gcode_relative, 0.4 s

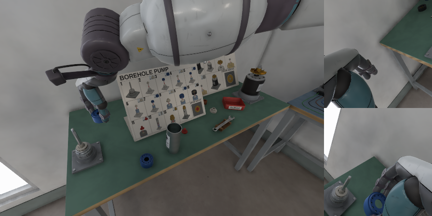R 578 232 219, 1 0 -100, 65 76 1, 43, tips 21 27 153, 34 91 154, 9 91 154. L 397 563 171, -1 0 -100, -98 -18 1, 119, tips 21 14 152, 30 -130 154, 6 -130 154. Base. Camera 252 6 494, 80 6 -60, 7 -100 0

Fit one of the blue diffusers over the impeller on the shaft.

T1 G91 G1 X-22.3 Y79.4 Z-15.2 A0.1 B0.1 C9.2 S28.5
